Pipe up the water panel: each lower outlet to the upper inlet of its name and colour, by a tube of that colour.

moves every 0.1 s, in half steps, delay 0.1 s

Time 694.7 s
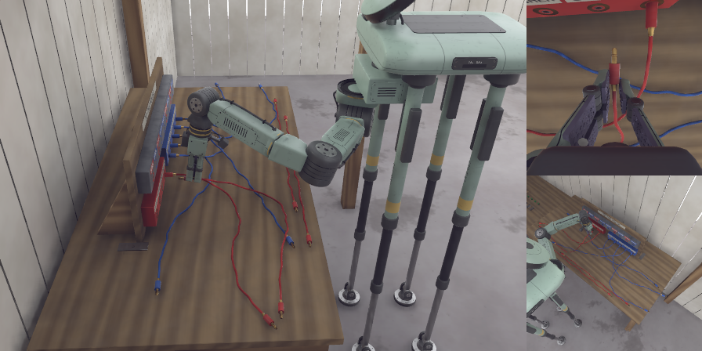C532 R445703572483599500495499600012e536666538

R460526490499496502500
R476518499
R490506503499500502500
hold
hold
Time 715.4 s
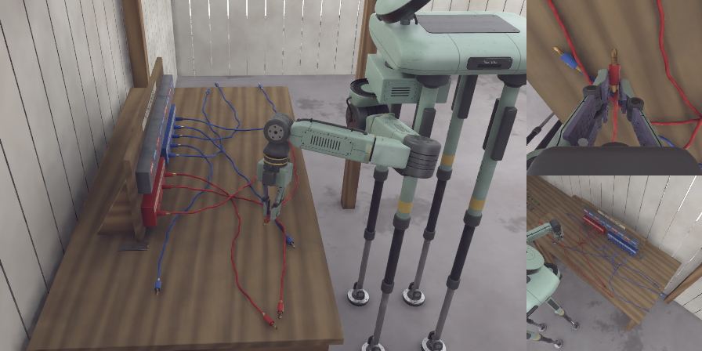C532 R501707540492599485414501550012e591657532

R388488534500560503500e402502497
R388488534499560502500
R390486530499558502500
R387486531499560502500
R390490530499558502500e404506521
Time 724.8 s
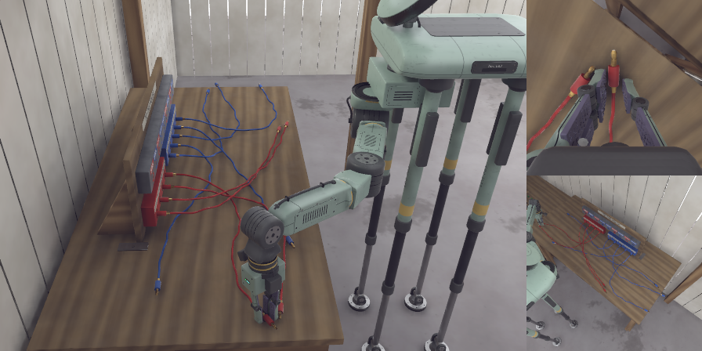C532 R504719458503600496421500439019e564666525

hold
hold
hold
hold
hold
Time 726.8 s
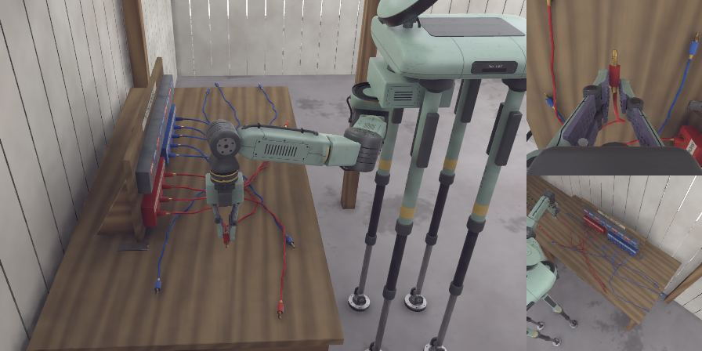C532 R478686496500600495400500493012e559650530

R445452601500540500500
R452462609500542500500
R460474615500542500500e472484517
R468486621500542500500e479486514
R472492624503542500500e475494514
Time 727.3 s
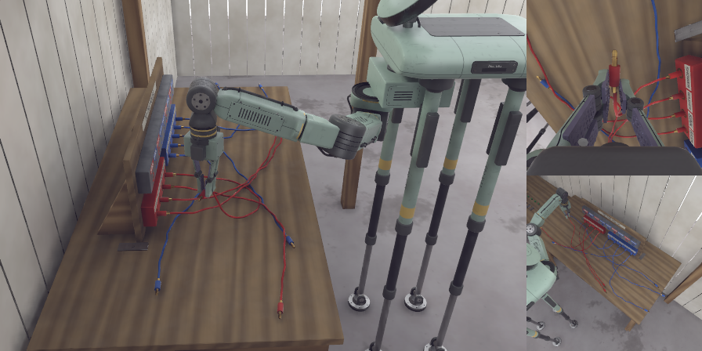C532 R463674528498600494406500534012e548643536

R475498621503540500500e472500514
R475500624503540500500e464500518
R474498625500542500500e460498523
R475496624500542500500e454498528
R474498625503542500500e451498533
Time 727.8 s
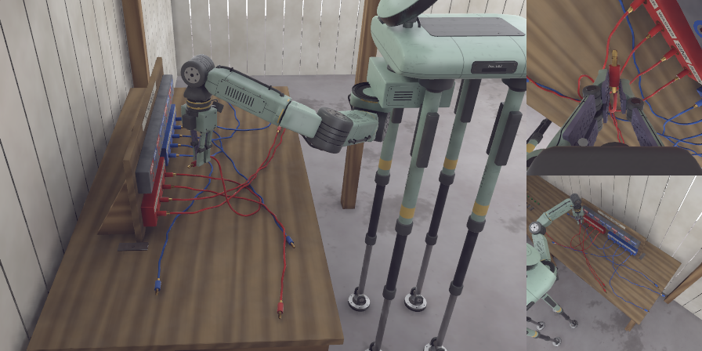C532 R456674558497600495423500564012e541643540

R475498624503540500500e447498538
R476498622502540501500e447498541
R475496624500542500500e440500550
R474496625500542500500e440498557
R474498625502540501500e442498561
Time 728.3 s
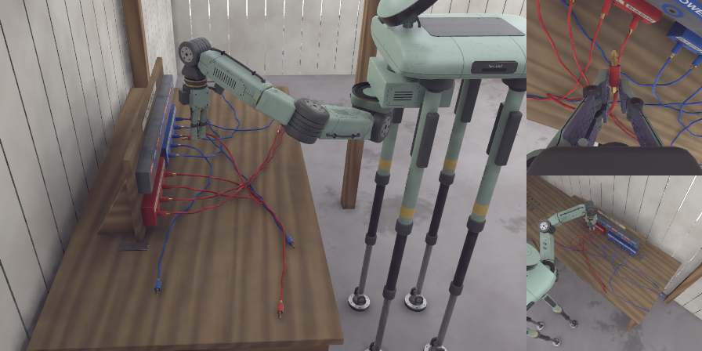C532 R449673594496600497457501590012e523642554

R475500621502540501500e444500565
R472502608502536501500e447502568
R465512591502530501500e453506563
R461522566500522500500
R461526536500512500500
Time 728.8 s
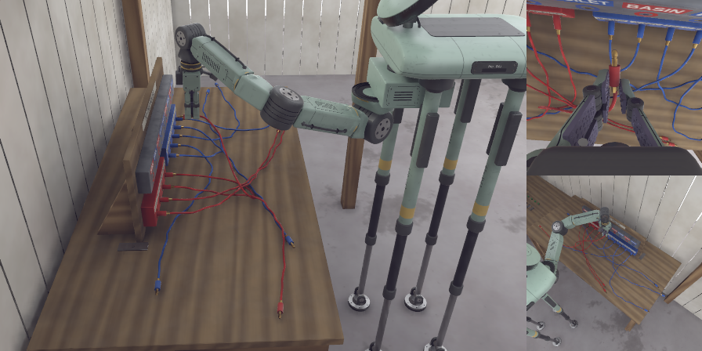C532 R441674622495600499486500599012e511642569

R466526512
R480516500502502501500
R494506498
hold
R500500500
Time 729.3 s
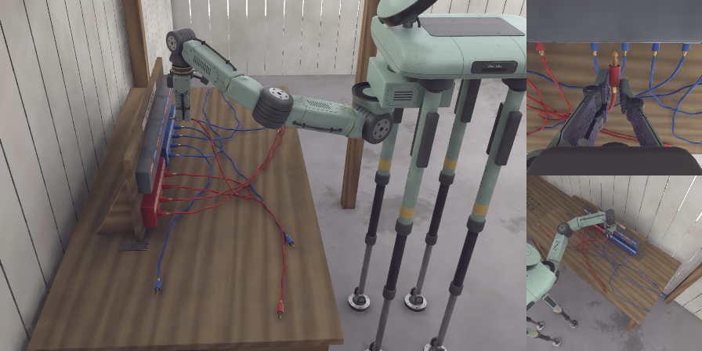C532 R435679626495600500493500600012e506645574

hold
R497500500
R492500501500498500500
R486500499
R483500500
R483500500
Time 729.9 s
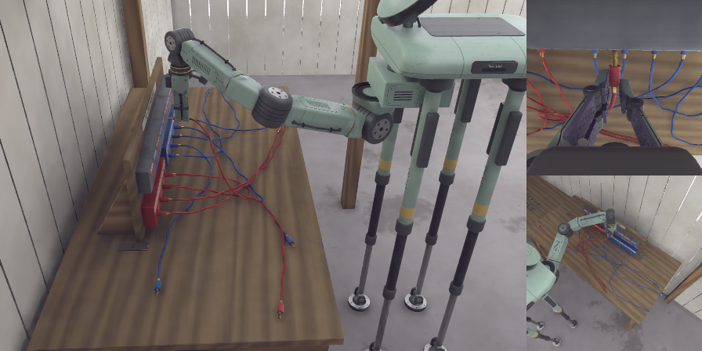C532 R432679626495600500492500600012e505645577

R481500498499498502500
R480500497499496504500
R476502495
R475502494500498507500
R476502495
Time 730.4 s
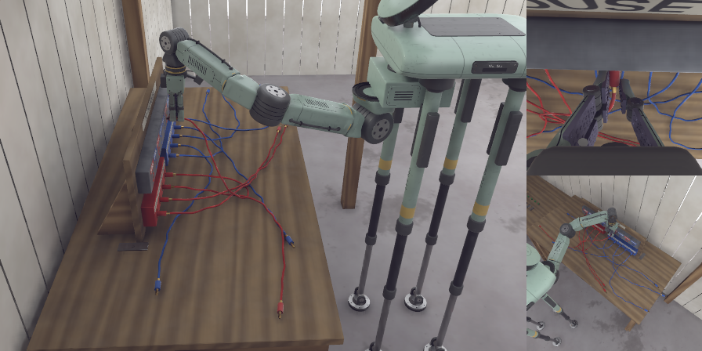C532 R429679626495600500491500600012e504646579

R472502494
R472502494
R472502494
R475504494500498510500
R479502494
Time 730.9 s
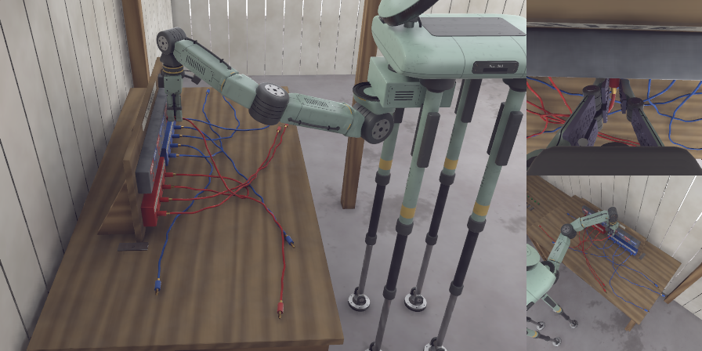C532 R427679626495600499491500600012e503646581

hold
hold
R488502496499498504500
R497500498500500503500
R503500500500500500500e506490495
R507500500500500497500e503492500
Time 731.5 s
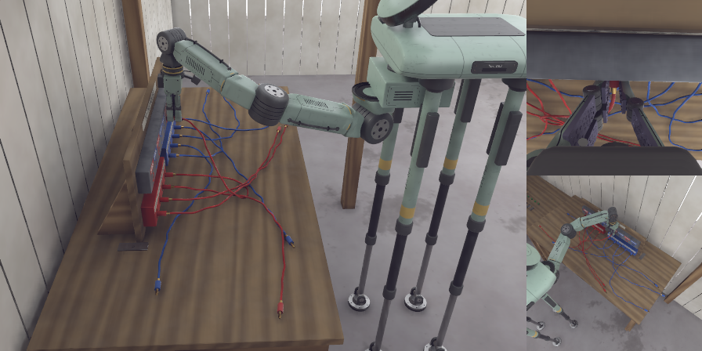C532 R427679626495600500491500600012e503646581

hold
hold
R507500500500500497510
R507500500500500497508
hold
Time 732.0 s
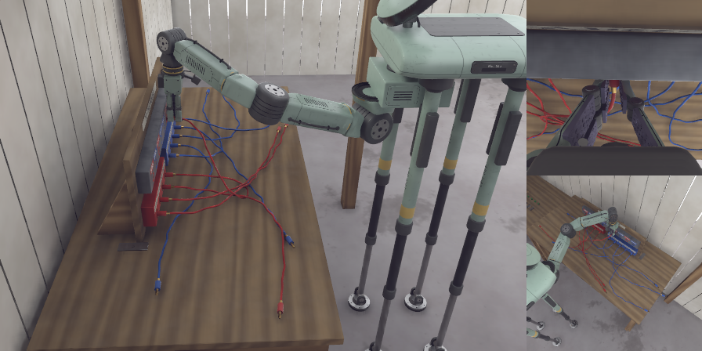C532 R428679626495600500491500600018e504645580

hold
R502496501500500500510
R508482503500502500500
R518468506500504500500
R537464517500514500500
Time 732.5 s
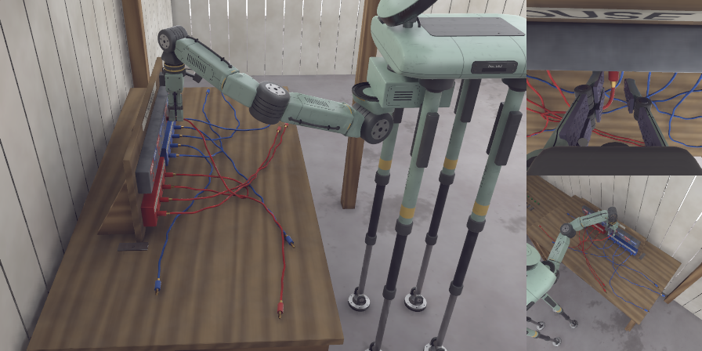C532 R429676626496600500492500600030e504645580

R555470533500526500500
R571482548500540500500e513490480
R580494560500548500500e512494481
R590506567501554498500e505506484
R592518571500556497500e500514490
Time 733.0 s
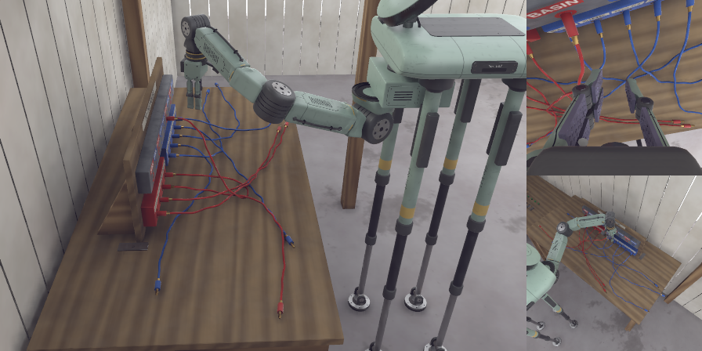C532 R449671640495600501529500596030e507642575

R592532571500558497500e495520494
R590540570501558498500e490524500
R591544568501556498500e486528505
R591548568501556498500e483532512
R592550571501558498500e479532522
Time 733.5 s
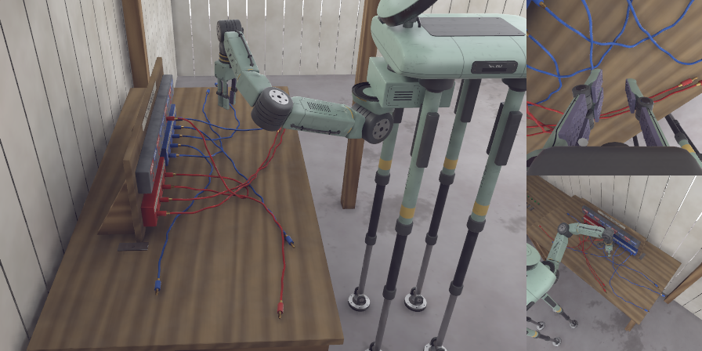C532 R474682659496600503573501568030e505648575

R589550569501556498500e477530530
R590550570501556498500e476528539
R587548567501554498500e477524545
R590548570501556498500
R587548567501554498500
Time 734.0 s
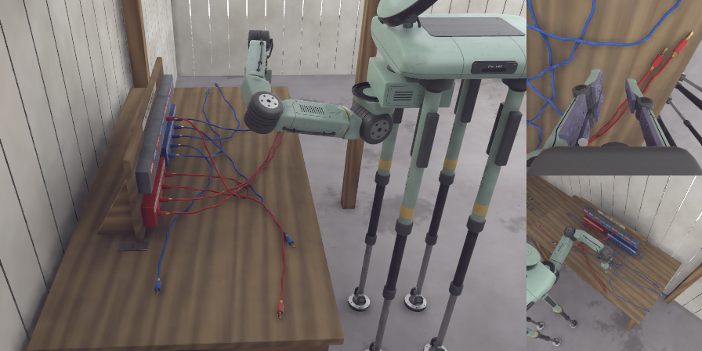C532 R495694675498600505596501528030e500654583

R585548566501552498500
R579548561501546498500
R567544550501536498500e487518558
R556542542501526498500e491514548
R538536529500514500500
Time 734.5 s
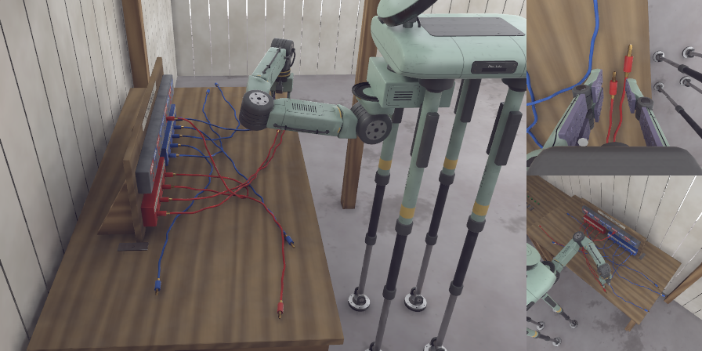C532 R516706691501600505599500486030e494661600

R526530519500506500500
R513518510
hold
hold
hold
R502510507497500500492
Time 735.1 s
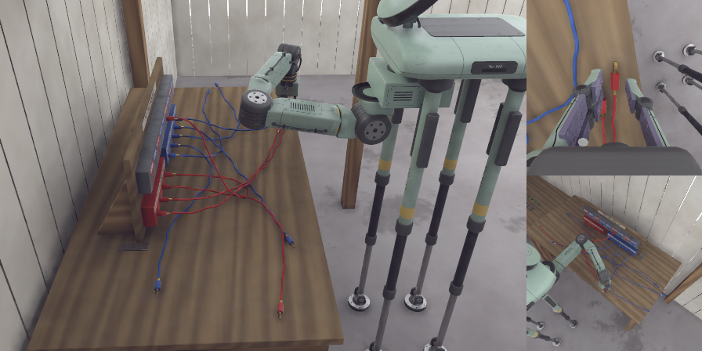C532 R521712695501600505598500482030e493663607

R506520512494500501500
R506524512
R502524507
R500522503
R502518501
